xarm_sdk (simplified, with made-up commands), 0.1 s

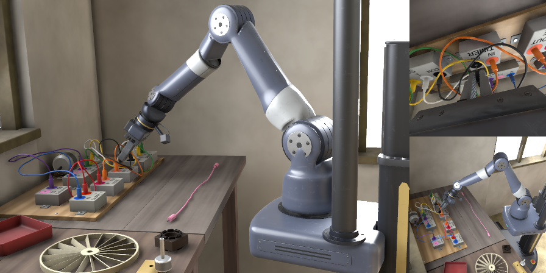R 676 -49 82, 59 17 -79, -29 96 -2, 11. Base. Camera -314 1203 458, 48 -86 -20, -88 -48 -4
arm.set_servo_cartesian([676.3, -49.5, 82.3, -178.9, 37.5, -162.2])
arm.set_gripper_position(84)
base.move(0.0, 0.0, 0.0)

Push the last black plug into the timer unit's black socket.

arm.set_servo_cartesian([676.2, -49.2, 75.5, -178.9, 37.3, -162.2])
arm.set_gripper_position(0)
base.move(-0.1, 0.0, 0.0)
